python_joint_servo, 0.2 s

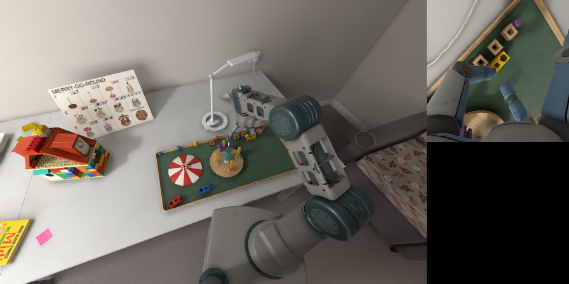R joints 54 -93 50 73 33 56 164, 588 61 845, 14 -28 -95, -89 -47 0, 18, tips 0 -19 158, 124 0 138, 0 18 157, -124 0 138. Torso joints 564. Base. Head 8 55. Camera 12 173 1525, 57 8 -82, 14 -99 0
arm.servo_j([0.944, -1.627, 0.881, 1.271, 0.576, 0.979, 2.856])
arm.gripper.move(0.018)
arm.move_thumb(0.000, -0.019, 0.158)
arm.move_index(0.124, 0.000, 0.138)
arm.move_middle(0.000, 0.018, 0.157)
arm.move_ring(-0.124, 0.000, 0.138)
torso.move(0.564)
base.move(0.000, 0.000, 0.000)
head.move(0.140, 0.960)

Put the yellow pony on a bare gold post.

arm.servo_j([0.955, -1.632, 0.912, 1.274, 0.546, 0.947, 2.887])
